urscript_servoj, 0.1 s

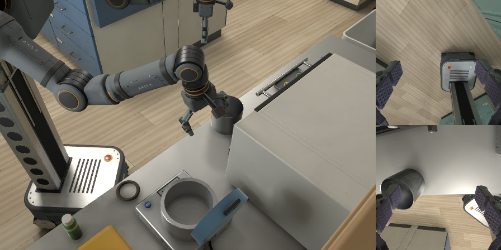R joints 45 13 72 17 -104 54, 653 -291 161, 23 10 -97, -80 -54 -25, 106. L joints 51 0 56 0 -107 0, 641 216 119, 0 0 -100, 0 -100 0, 106. Torso joints 784. Camera 618 -907 844, -2 66 -75, 100 4 1
servoj([0.7867, 0.2268, 1.2545, 0.2995, -1.8167, 0.9471]) # right
rq_move(0) # right
servoj([0.8891, -0.0015, 0.9845, -0.0038, -1.8705, -0.0010]) # left
rq_move(0) # left
set_torso([0.784])

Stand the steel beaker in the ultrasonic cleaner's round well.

servoj([0.9023, 0.0298, 1.1074, 0.0672, -1.8790, 0.9044]) # right
servoj([0.8884, -0.0012, 0.9862, -0.0025, -1.8723, -0.0010]) # left
